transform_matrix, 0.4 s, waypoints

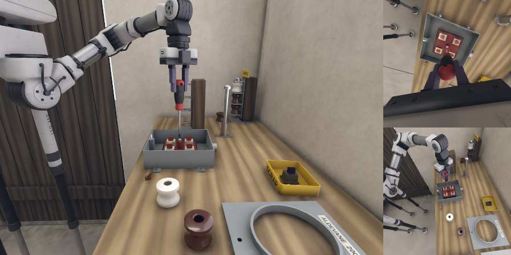R 681 35 246, -1 0 -100, 84 54 -1, 31. Base. Camera 706 -598 330, 2 94 -33, 100 -2 1
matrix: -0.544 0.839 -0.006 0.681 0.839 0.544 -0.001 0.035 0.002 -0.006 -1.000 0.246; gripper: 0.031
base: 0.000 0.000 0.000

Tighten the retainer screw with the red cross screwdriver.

matrix: -0.373 0.928 -0.007 0.682 0.928 0.373 0.000 0.035 0.002 -0.006 -1.000 0.236; gripper: 0.021
